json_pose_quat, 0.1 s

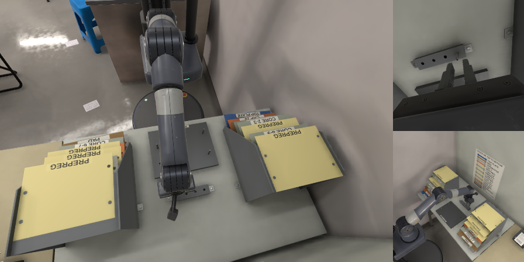R 696 -55 85, -1 0 -100, 0 -100 0, 22. Base. Camera 812 -68 798, -42 17 -89, 22 97 8
{"arm": {"position": [0.696, -0.055, 0.085], "rotation": [0.002, 1.000, -0.001, -0.004], "gripper": 0.022}, "base": [0.000, 0.000, 0.000]}

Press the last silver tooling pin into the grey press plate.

{"arm": {"position": [0.703, -0.054, 0.079], "rotation": [0.002, 1.000, -0.001, -0.001]}}
